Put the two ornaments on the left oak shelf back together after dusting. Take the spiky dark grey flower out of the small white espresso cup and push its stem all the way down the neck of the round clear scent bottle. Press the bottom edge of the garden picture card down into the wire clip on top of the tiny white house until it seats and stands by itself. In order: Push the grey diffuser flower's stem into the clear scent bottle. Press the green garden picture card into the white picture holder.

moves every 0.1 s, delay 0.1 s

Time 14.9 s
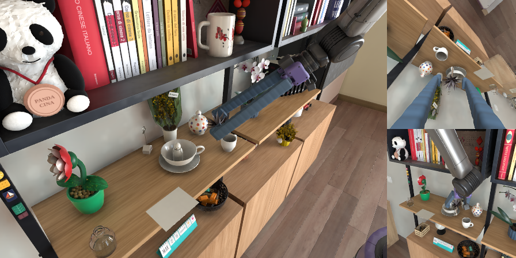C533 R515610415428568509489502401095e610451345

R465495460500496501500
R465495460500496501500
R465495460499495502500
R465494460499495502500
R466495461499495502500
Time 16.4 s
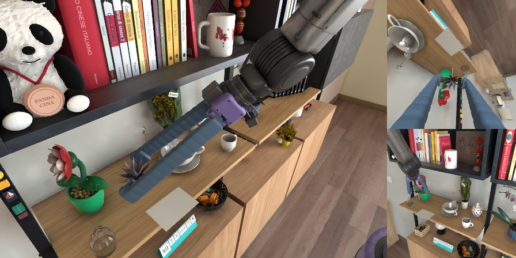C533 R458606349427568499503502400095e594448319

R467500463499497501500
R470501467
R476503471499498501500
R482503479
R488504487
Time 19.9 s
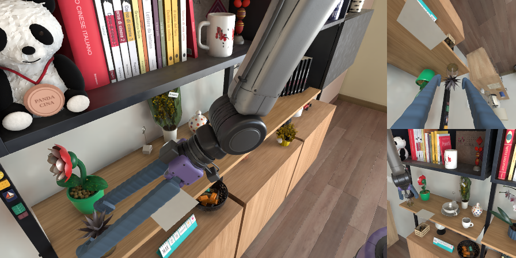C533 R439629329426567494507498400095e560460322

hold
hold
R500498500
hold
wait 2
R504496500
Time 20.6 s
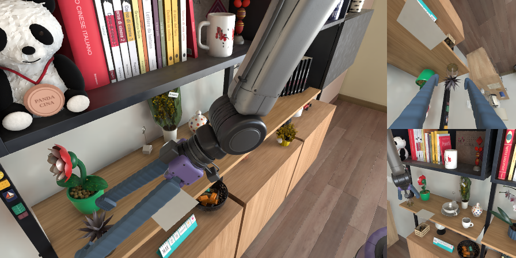C533 R439629329426567494507498400116e560460322

R507493500501499501500
R513487500501497501500
R518482500500495501500
R523479501501494502500
R524478503502493503496
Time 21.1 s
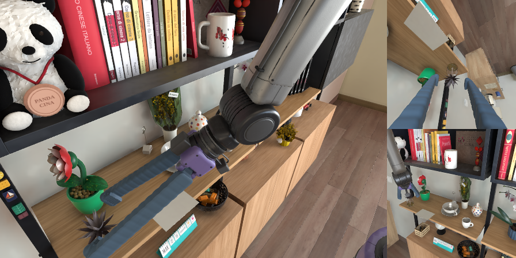C533 R445623329425566491512499401116e567457322

R520481503503491503500
R516485505505488504491
R513489508507487505500
R511491509508486506495
R511491509509486507500
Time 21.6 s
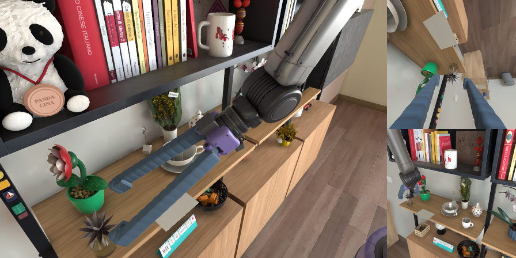C533 R455615332423561482531511405103e577453327

R511490511509486508495
R511489513509487510500
R511489515509488511494
R510489516509489512500
R510488517509490513495
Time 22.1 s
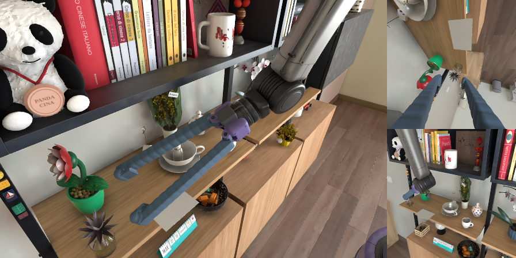C533 R460610339419551472549533419091e578456340

R511487517509491513500
R513488516509492514494
R514487514509492514500
R515488512509492514495
R517489510509492514500
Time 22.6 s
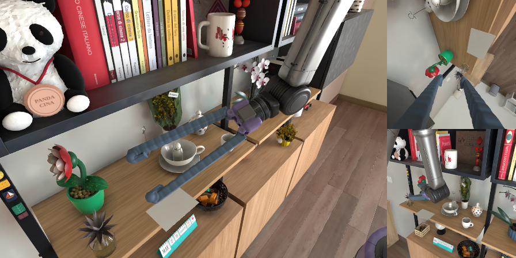C533 R467604348413536465550559436076e578462357

R519489508509493515494
R521488506509493515500
R523488504510493515494
R524488503510494515500
R525487503510494515494
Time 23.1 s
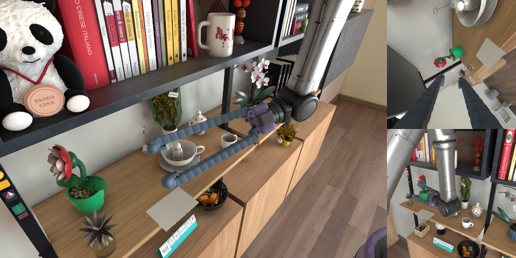C533 R478598352411519459538581455063e581471376

R525487504510495515500
R525487504510495515494
R525486503509495516500
R526486502510496516494
R527487502510496516500
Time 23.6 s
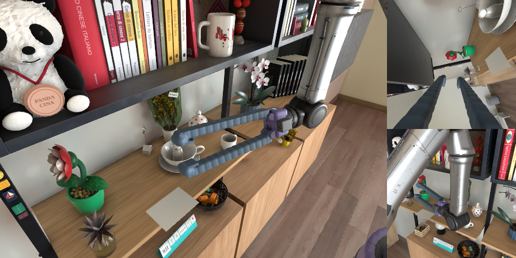C533 R492592354411502454515595474046e588481392

R527487499510496515495
R524488499508496514500
R521490498507497512500
R515493498505498509500
R510495498503498506500
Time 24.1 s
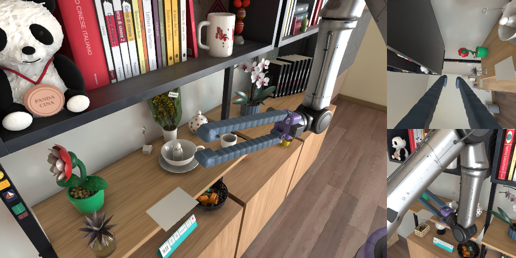C533 R504586354415489449492599491040e595490404

R505497498
hold
hold
hold
hold
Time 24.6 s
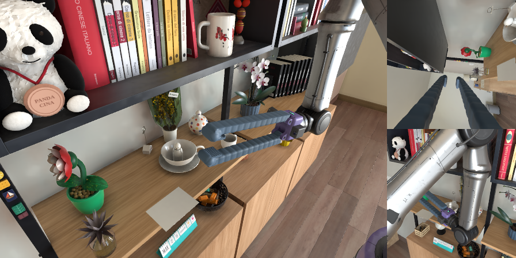C533 R506586354416486447489599492040e596492406

R501501500
R501505500e500508501
R500510500e500513500
R500515499e500517499
R501518499e500521501
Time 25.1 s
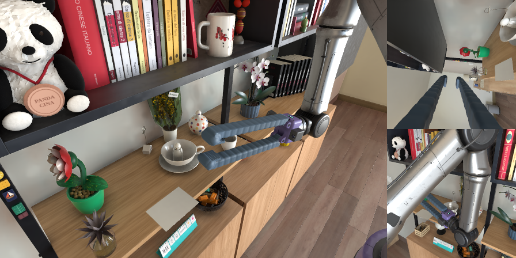C533 R506589354416486447489599492040e595495407

R501522499e499525504
R501523499e499525504
R500522499e499524503
R501519499e500521501
R501517499e500518499
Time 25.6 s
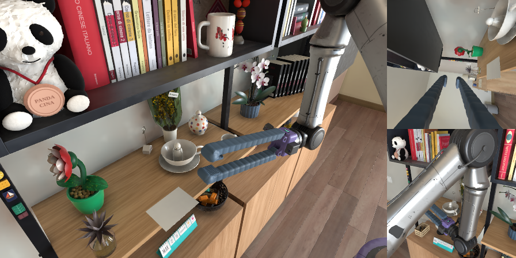C533 R506602354416486447489599492040e595507408

R501518499e500519499
R500518499e500519499
R500517500e500519499
R501516500e500518499
R501517499e500519500
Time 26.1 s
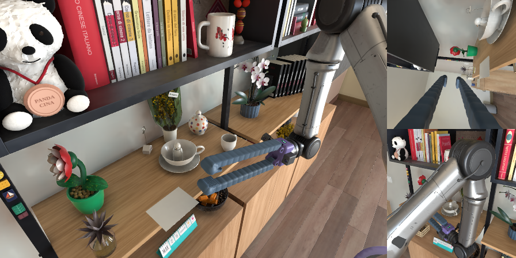C533 R506612354416486447489599492040e595518408

R501517499e500519500
R500518499e500519500
R501517499e500519500
R501517500e500519500
R501517500e500519499
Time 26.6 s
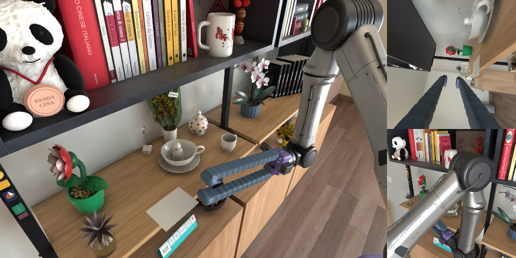C533 R506622354416486447489599492040e595528408

R500519499e500520500
R500519499e499521501
R501518499e500520500
R501518500e500520500
R501517499e500519499
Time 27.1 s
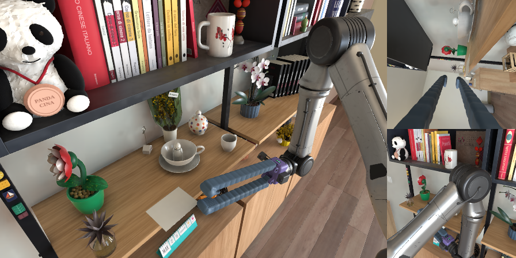C533 R506633354416486447489599492040e595538408

R500517499e500519499
R500518499e500520500
R501518499e500520500
R501518500e500520500
R501516500e500518498
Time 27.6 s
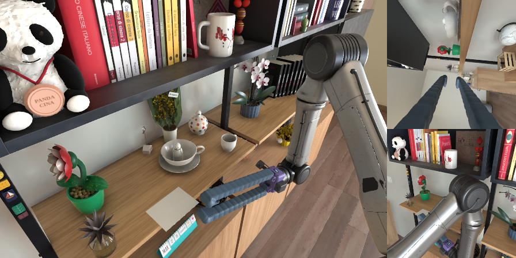C533 R506644354416486447489599492040e595549408

R500513499e501514495
R500508499e501510495
hold
hold
hold
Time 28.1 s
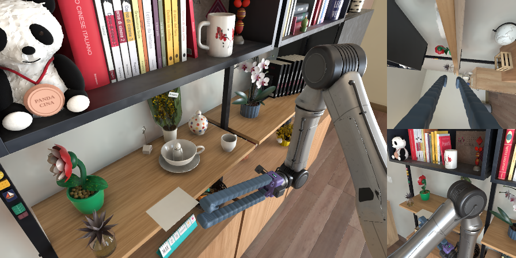C533 R506649354416486447489599492040e595555406

hold
hold
R499499499501500500500
R497500499502500499497
R493500499502500497500
R489500499503500496495
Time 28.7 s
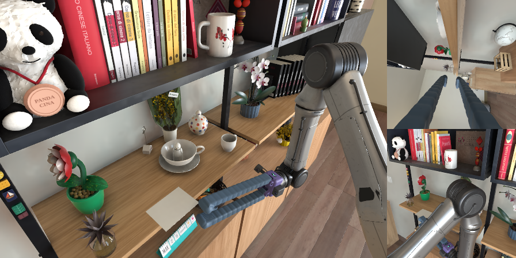C533 R505649354416488447490599494037e595554405

R486500499503500495500
R485500499503500495495
R485500499503501496500
R486500499502501497495
R488499500501501498500
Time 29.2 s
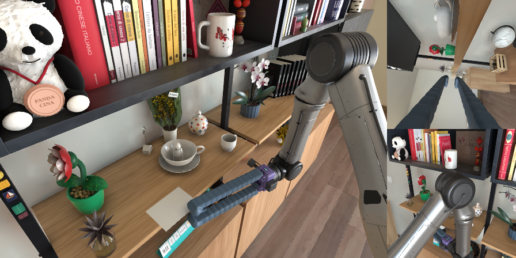C533 R497650353416498446498600499025e591546396

R490499500501501499500
R493499499501501499500
R496499499
hold
hold
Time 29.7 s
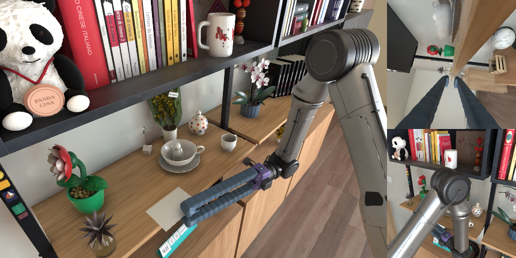C533 R493650353415500447500600500024e589543392

R501499500
R501499500500500500476
hold
hold
hold
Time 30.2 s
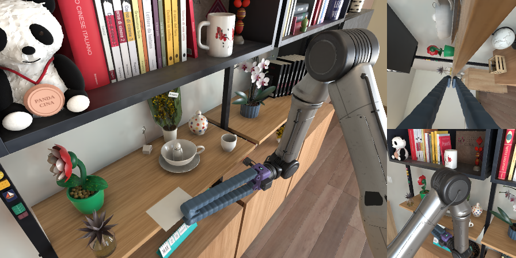C533 R493650354415500447500600500000e589543392

R500499499
hold
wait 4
R501496499
R501492498
R498483499499501501500
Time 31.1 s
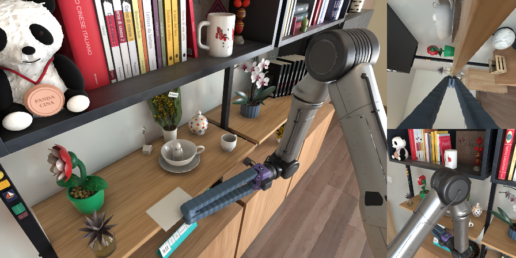C533 R493649354415500447500600500000e589543391

R493474500497502502500
R486465503494504504500
R480459506492506506500
R475455509490508507500
R471454512489510508500
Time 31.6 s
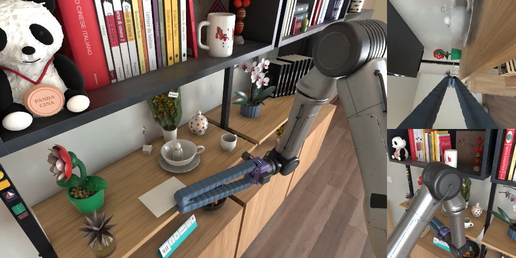C533 R487635355413493451496600493000e588537383

R468455514489511508500
R467456516490511508500
R466457518490511509500
R466459520489512509500
R464462521489514508500
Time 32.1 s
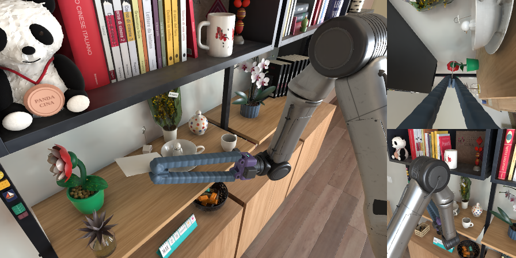C533 R469611362409474469481596477000e579533373

R464464520489514508500
R467467518488514508500
R469470517488514508500
R473474514488514507500
R478477513488514507500
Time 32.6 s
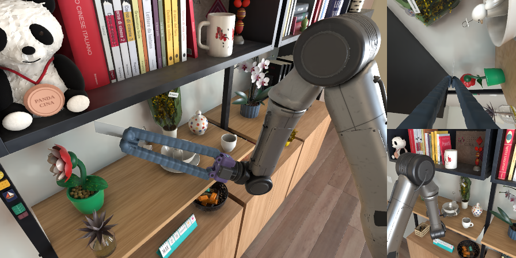C533 R450592373409458496462586465000e565532359

R483480511488514506500
R487482509488514506500
R493485508487514506500
R498488509487515506500
R502489510487515506500
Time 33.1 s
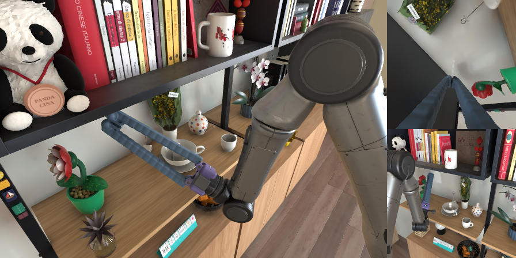C533 R442582379417450526444572459000e553530338

R506490510487515506500
R508492512486515505500
R510494513486515505500
R511495515486515505500
R511496516486515505500
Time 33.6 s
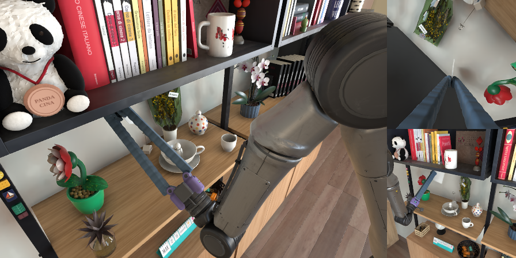C533 R444577385434452558426555461000e552526317

R510498516486514505500
R508500516486513505500
R506501516485512506500
R504501515485512506500
R503503515485512506500
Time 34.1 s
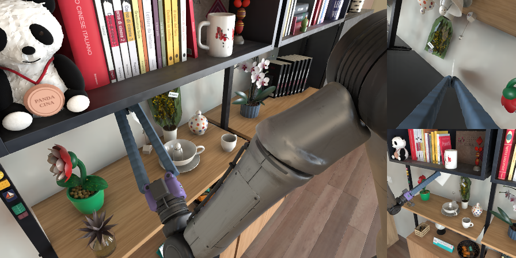C533 R449576394456464583412536469000e555524305

R502505515486511506500
R501506515486511507500
R501507515486511507500
R500509515486511507500
R500511515487510507500
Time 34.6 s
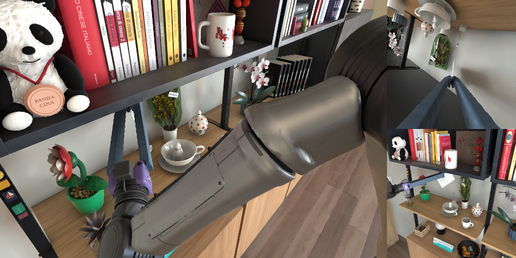C533 R449580402481485597403518483000e552526302

R501513515488511507500
R502514515488511507500
R501515515489510506500
R502513516492508506500
R502511517495505504500
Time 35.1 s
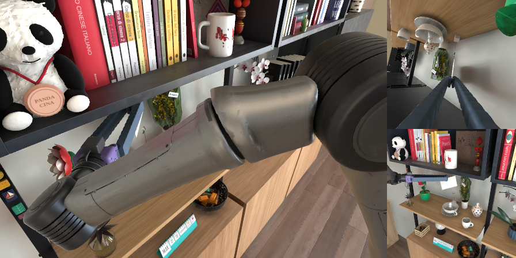C533 R449588411503508600400504503000e543531304

R502508516497502502500
R502504513498501501500
R502501508
R502500504
hold
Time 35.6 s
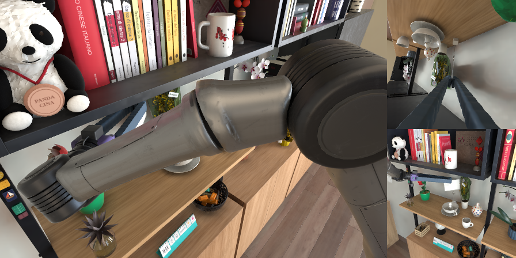C533 R450592418508515599400500508000e540533308

R501498500
hold
R500498500500501500500
hold
hold
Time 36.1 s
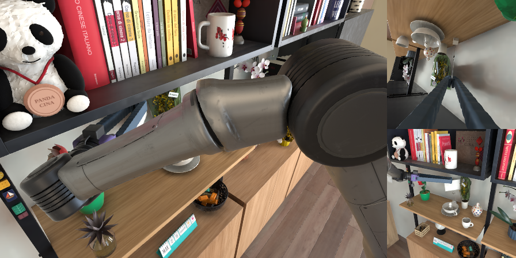C533 R450592419508515599400500509000e540533309

R502499500
R502500500
R501501501
R501502501499501500500
R501502501
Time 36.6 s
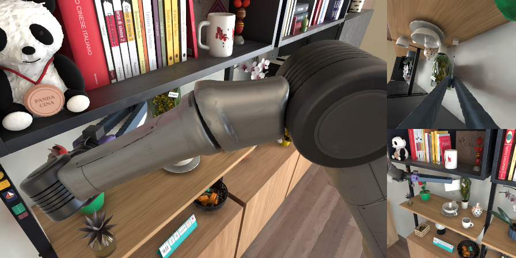C533 R450593419509515599400500509000e539534309

R501500501
hold
hold
R501499499
hold
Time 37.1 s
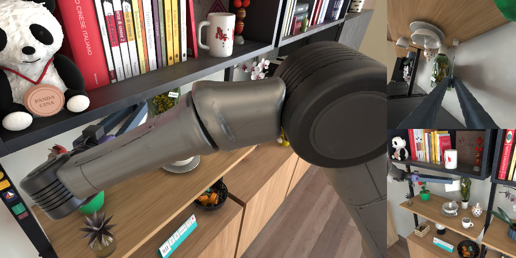C533 R450594420510516598400500510000e539534309

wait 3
R501499500
R501500500
R501501500
R501501499
R501501499
R501501500
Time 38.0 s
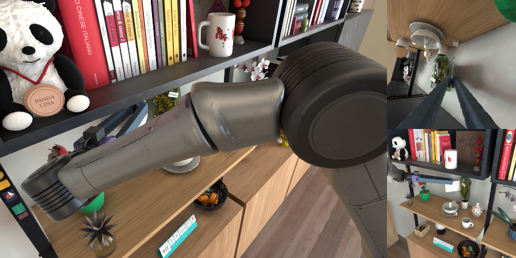C533 R450595420510515598400500510000e539534309

hold
hold
R500502500
hold
hold
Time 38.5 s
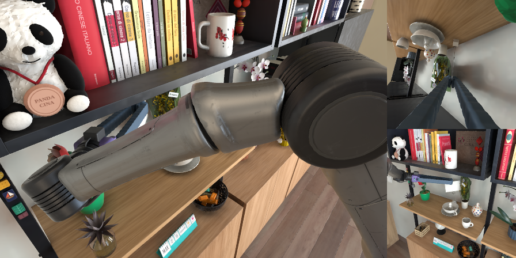C533 R451595420510515598400500510000e538534309

R500501500
R500499500
hold
R501498499
R501497499
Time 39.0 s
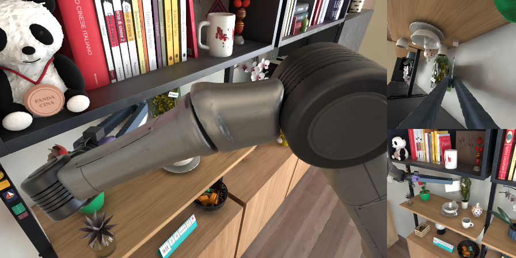C533 R450595420510515598400500510000e538534309

hold
hold
hold
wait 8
R501500500
R501501500
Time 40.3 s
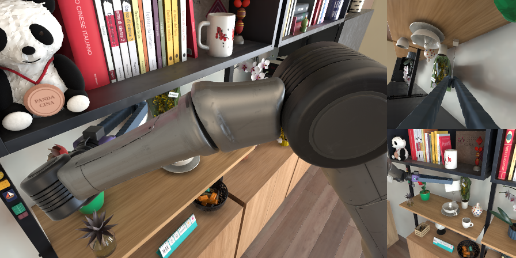C533 R450595420510516598400500510000e539534309

hold
R500500499
hold
hold
R501498499
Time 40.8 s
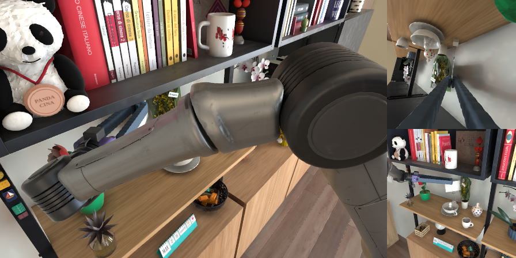C533 R450595420510515598400500510000e538534309

R501497499
hold
hold
R500499500
hold
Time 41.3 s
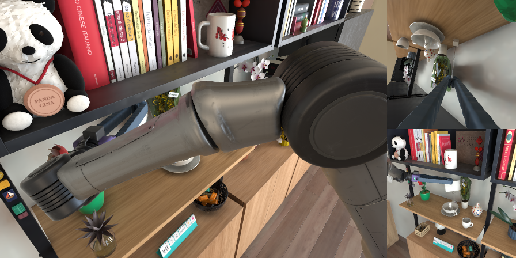C533 R450595420510516598400500510000e539534309

R500500500
R501500500
R501500499
hold
hold
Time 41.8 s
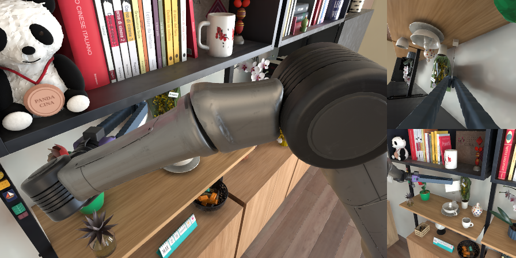C533 R450595420510515598400500510000e538534309

hold
R501498500
R501497500
hold
hold
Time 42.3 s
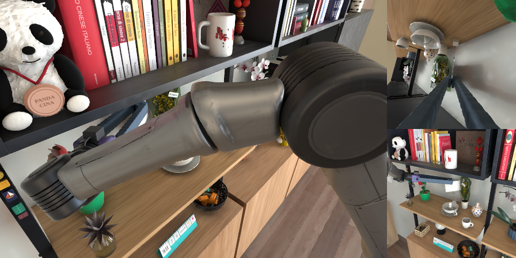C533 R450595420510516598400500510000e539534309

hold
R501499499
R501500499
R501501499
hold
R500500500
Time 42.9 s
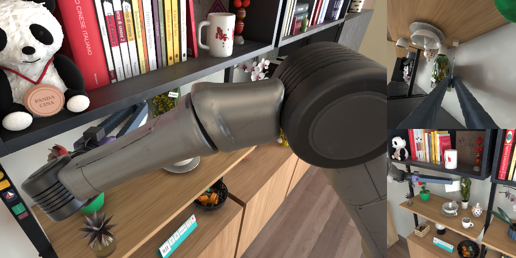C533 R450595420510515598400500510000e539534309

hold
hold
R501498500
R501497499
hold
R500498499
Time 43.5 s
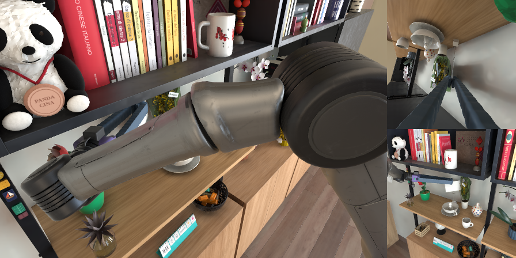C533 R450595420510516598400500510000e539534309

R500500500
R501501500
hold
hold
hold
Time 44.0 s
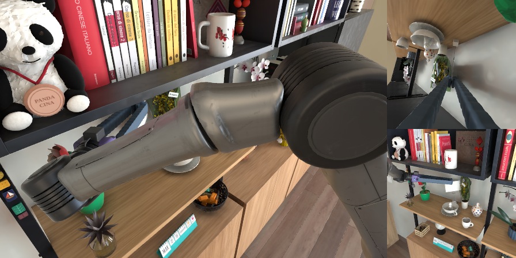C533 R450595420510515598400500510000e538534309

R500498500
R501497499
R501496499
R501497499
hold
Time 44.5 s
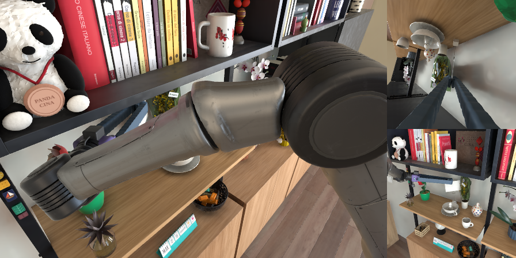C533 R450594420510516598400500510000e539534309

hold
hold
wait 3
R501501499
R501502499e501503500
hold
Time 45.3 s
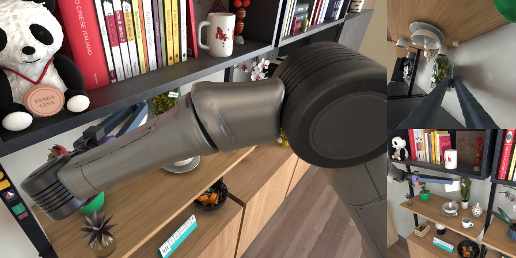C533 R450595420510515598400500510000e539534309

hold
hold
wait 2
R501499500
R501500500
R500501500
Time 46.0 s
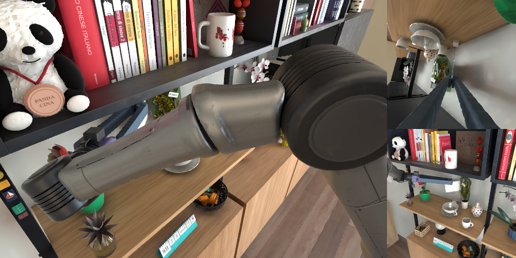C533 R450595420510516598400500510000e539535309

R500502500
R501503500
R501503500
R501502500
R501503500
